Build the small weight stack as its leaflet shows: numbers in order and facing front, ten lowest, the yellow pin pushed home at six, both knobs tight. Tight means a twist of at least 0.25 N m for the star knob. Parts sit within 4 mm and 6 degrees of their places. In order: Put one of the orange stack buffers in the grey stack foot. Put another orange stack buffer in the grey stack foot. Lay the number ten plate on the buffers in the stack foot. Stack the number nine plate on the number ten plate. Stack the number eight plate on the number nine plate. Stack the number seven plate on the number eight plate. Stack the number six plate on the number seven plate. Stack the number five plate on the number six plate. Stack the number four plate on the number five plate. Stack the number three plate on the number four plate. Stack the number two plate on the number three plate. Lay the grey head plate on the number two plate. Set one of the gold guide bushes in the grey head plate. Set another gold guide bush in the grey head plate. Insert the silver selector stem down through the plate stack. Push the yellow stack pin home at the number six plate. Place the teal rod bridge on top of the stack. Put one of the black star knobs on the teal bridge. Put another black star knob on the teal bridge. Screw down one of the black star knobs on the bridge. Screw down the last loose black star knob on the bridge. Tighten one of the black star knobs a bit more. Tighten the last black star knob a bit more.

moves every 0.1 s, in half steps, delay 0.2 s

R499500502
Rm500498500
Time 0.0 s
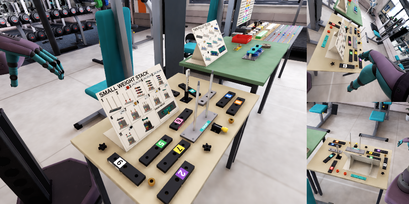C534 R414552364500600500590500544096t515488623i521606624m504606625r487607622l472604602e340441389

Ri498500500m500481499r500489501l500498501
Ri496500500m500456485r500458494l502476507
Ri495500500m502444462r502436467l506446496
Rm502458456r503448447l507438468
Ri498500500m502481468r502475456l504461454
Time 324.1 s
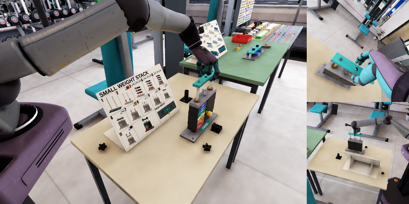C534 R553587428501600502577500436043t515518624i523575626m507575625r490540566l479539559e482512370

R424438474500490500500
R395438466500488500500t500496500
R373444457500484500500
R358456451499482502500
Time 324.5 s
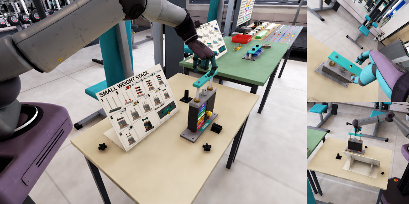C534 R547580426501600502579500438049t515515624i523579626m506579625r490540566l479539559e481503365

R350470449499482502500
R346482448499482502500e449416440
R344490449498482501500e446426449
R342494449498482501500e444434457
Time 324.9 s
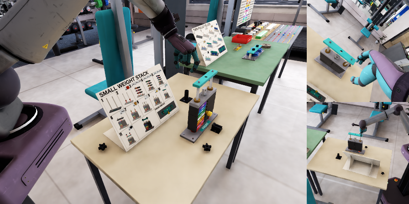C534 R521572418501600502585500447052t515514624i523580626m506580625r490540566l479539559e472481351

R342498449498482501500
R343498447499482502500
R344498449499482502500
R344498449499482502500
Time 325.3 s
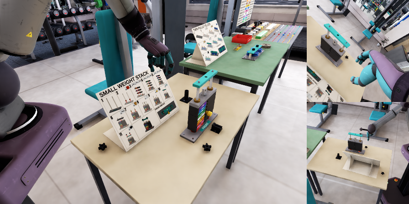C534 R495571410501600502590500457052t515514624i523580626m506580625r490540566l479539559e461470344

R344500449499482502500e429454480
R344500449499482502500e428460482
R346500448498482501500
R354512452498482501500
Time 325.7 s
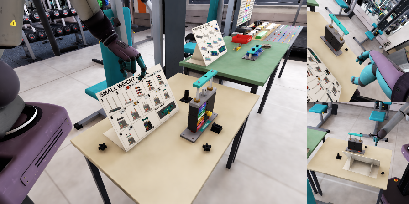C534 R469571401501600502594500466052t515513624i523580626m506580625r490540566l479539559e448461340

R367530456498480501500
R390558464499480504500
R416590474499480504500
R440620483499482504500e572576649
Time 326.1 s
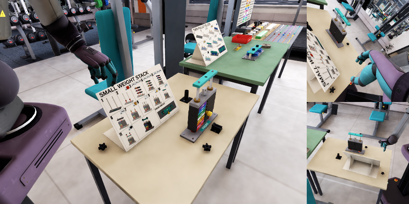C534 R445574393502600501597499477052t515513624i523580626m506580625r490540566l479539559e441458343

R458642488499482502500e571610682
R466652488500482500500e555636693
R468656489500482500500e532656688
R468656487500482500500e509670671
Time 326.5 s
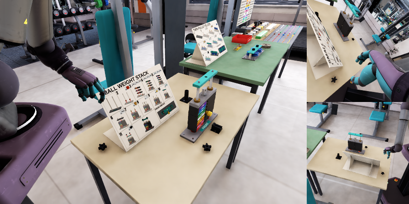C534 R435594390500600501599500487052t515513624i523580626m506580625r490540566l479539559e453474371

R470658487500482500500e492678652
R472650488500482500500e479674623
R476636489501484498500e473660596
R480610490501486498500
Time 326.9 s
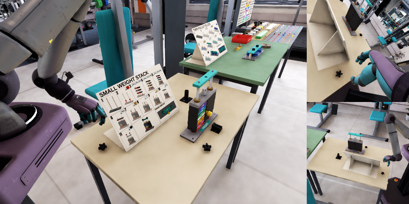C534 R429621389500600500600500498052t515513624i523580626m506580625r490540566l479539559e453503398

R486580492500490500500
R491550495500494500500
hold
R499508498
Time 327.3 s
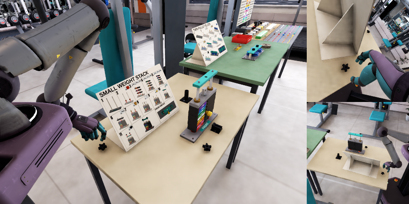C534 R426638388500600500600500505052t515513624i523580626m506580625r490540566l479539559e449520406

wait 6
R501500498
R502500499
hold
R502500499
R502500499
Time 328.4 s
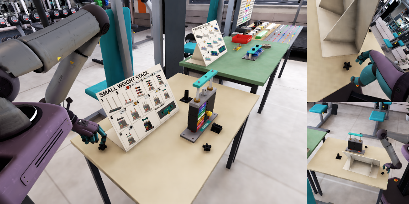C534 R426641388500600500600500506052t515513624i523580626m506580625r490540566l479539559e448523407

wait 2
R503506503t500505500i500495500m500495500
R507514506
R511528513500502500500i500498500m500499500
R515538519t501515498i500494499m500494499r500501498l500500499
R517546521500504500500t500505499i500497499m500497499r499500500l500499500
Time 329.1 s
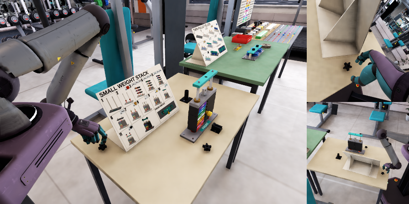C534 R427643388500600500600500506044t515517624i523576626m506576625r490540566l479539559e449524407

R517548519t500498500i501500500m500499500l500500501
R513544514i500503500r500500501
R508538509r500500501e506532502
R503526503
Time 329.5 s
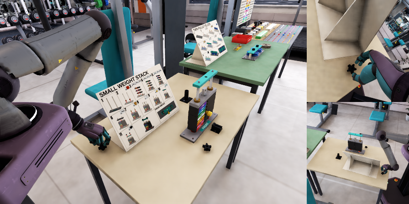C534 R429651392500600500600500504037t515522624i524574625m506574625r490540566l479539559e449529408

R502516501
hold
hold
hold
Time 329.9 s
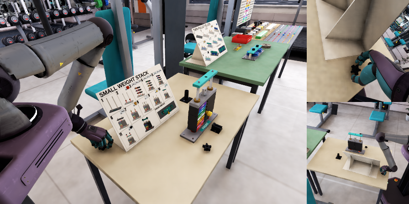C534 R430655393500600500600500504042t515519624i523576625m506575625r490540566l479539560e450533408

Rt500505500i500496500m500496500
hold
Rt500505500i500496500m500496500
R501500498t500504500i500496500m500496500
Rt500504500i500496500m500496500
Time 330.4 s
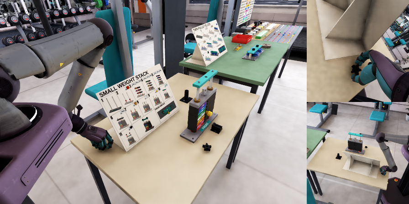C534 R430655393500600500600500504034t515523624i523572625m506571625r490540566l479539560e450533408

Ri500496500m500496500
Rt500504500i500496500m500496500
Rt500504500i500496500m500496500
Rt500499500i500501500m500495500
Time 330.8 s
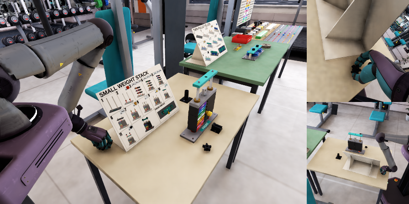C534 R430655393500600500600500504025t515527624i523567625m506567625r490540566l479539560e450533408

Rm501495500
Rm501495500
Rm500495500
Rm500494500
Rm500494500
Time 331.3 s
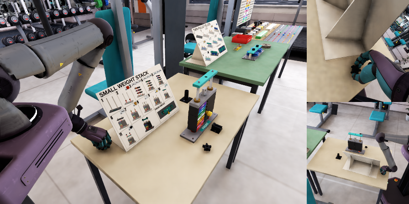C534 R430655393500600500600500504026t515525625i524569625m507562626r490540566l479539560e450533408

Rm500494499
Rt500509498i500497499m500496498r500500499l500500499
Rt502526492i499489497m499490494r500500497l500500498
Rt504540483i498482494m498484490l501500497
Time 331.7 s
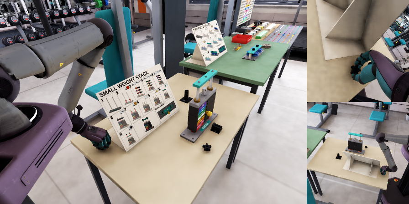C534 R430655393500600500600500504024t515524625i523569625m507557626r490540566l479539560e450533408

Rt503532488i498486496m499485491r500500497
R501496498t500524491i499492498m501481490r500500497l501501497
R501492498r500500497
R499482496t498524491i499493498r500500497l500500498
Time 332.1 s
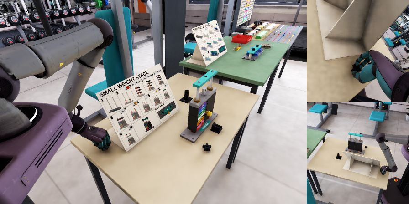C534 R430655393500600500600500504013t517532623i523562623m502558625r490540563l479539557e450533408

R496474493m501482491r500500497l500500498
R493466490
R491462487t497525490r500501497l500501498
R491466489
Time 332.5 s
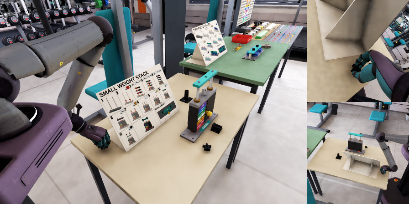C534 R430652392500600500600500504013t518531624i523562624m501556625r490540559l479540554e450530408

R493474490
R495484495t496525490r500501499l500501498
R499492496
hold
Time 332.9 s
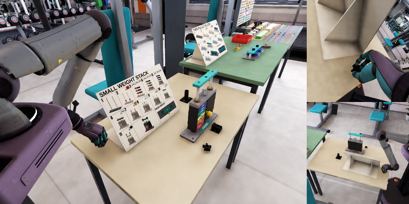C534 R428647391500600500600500504013t517531624i522562624m500556625r490541557l478541552e449526407

Rt496525490m504483490r499502499
hold
Rt495525490
R501492498i498495499m498485493
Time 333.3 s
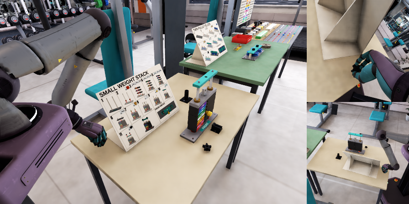C534 R428647391500600500600500504013t517531624i523561624m506558626r490542556l478542551e449526407

R501478498
R501450498e513452485
R501418498499500502500t499524490m496480489
R499386498498498501500
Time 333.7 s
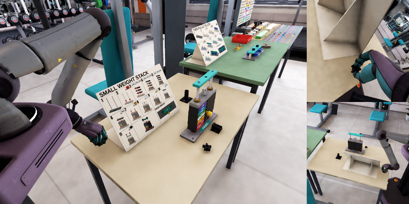C534 R428645391500600500600500504014t513532623i525560624m509561627r489543556l478542551e450523406

R499360496498498501500t501524491i497496498m497482491e509348432
R499342496498498501500t503528489i497495498m496480490e505328404
R501336496498498501500t504531486i497493497m496478488e499318373
R503334497498498501500t505534484i496490496m496476487e486318344
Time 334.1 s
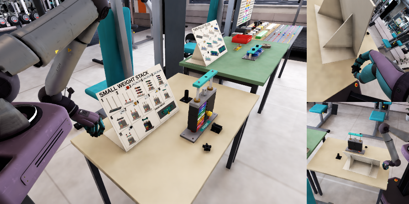C534 R428625391499600499600501505014t512532623i525560624m509561627r489543556l478542551e452500396

R502338499496496501500m496473484e470326321
R508350509496490501500m499472483e458352311
R518372526497478503500e452384318
R536402550498464501500e460422347
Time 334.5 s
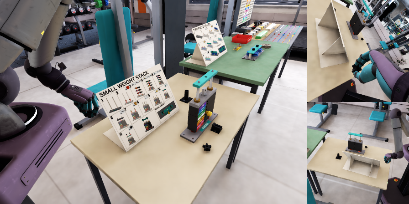C534 R429597391499600498600501506013t514533623i523561624m505560627r489543556l478542551e448470368

R553434576498448501500
R566460596500436500500t502531486i499490497m499475485
R573474608500426500500t500525490i499494498m499478487
R578482614502422501500t501528488i498492497m499476486
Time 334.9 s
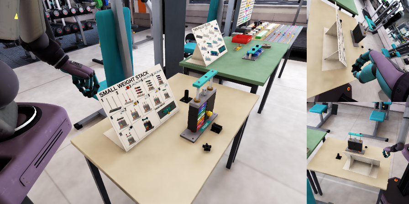C534 R433582397499600496597502523013t515532623i523561624m506559626r489543556l478542551e443461350

R579484616502422501500t502532485i498490496m499474484
R581486617502422499500t502534484i498489496m498473483e576540482
R581486617502422499500e584552489
R579486610502424499500e587560494
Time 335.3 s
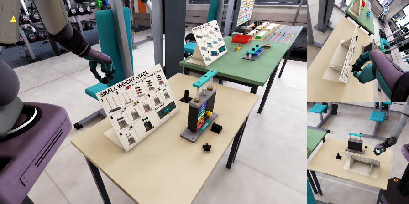C534 R446579416500600495578503562013t515532623i523561624m506559626r489543556l478542551e450463343

R571488599504432499500
R560490582504444499500
R541494560504458501500
R524496538502474501500
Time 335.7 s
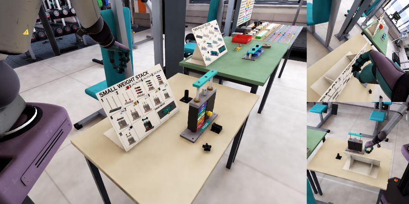C534 R460576437503600496540503592013t515532623i524561624m506559626r489543556l478542551e467474342

hold
Rt501527488i498493497m498476485
R498498499t500522491i499495498m498478487
hold
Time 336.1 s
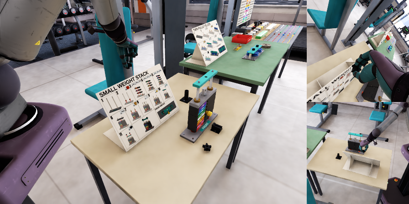C534 R465576444503600497526502597013t515532623i524561624m506559626r489543556l478542551e472479342

Rt499523491
hold
hold
Rt499524491i498497499m497479488
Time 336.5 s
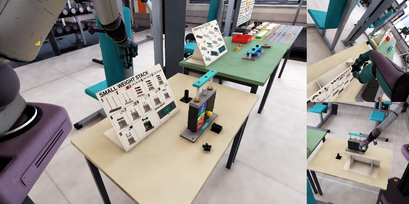C534 R465576444503600497526502597013t516531623i524560623m508559626r489543556l478542551e472479342

R497498497
hold
hold
hold
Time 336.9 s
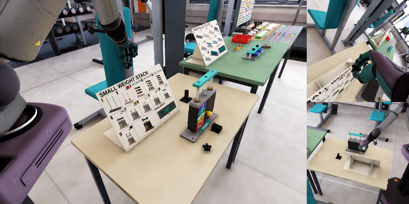C534 R464576444503600497526502597013t516531623i524561623m506559626r489543556l478542551e472479342

B499500500
B493499503
B481498508
Rm498478487 B467497513
B455495517
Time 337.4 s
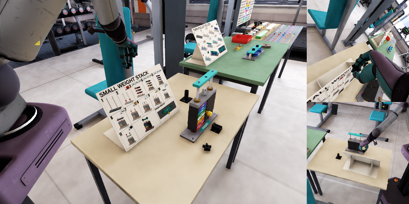C534 R464576443503600497525502597013t516531623i524561623m506559626r489543556l478542551e472479339

B445494521
B439493523
B437493524
B438493524
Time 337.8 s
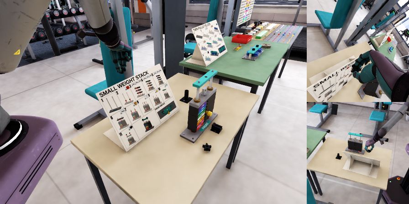C534 R457575425503600497520502598014t516531623i524561623m507559626r489543556l478542551e471479320

B442493523
B449494521
B459495517
B470497512
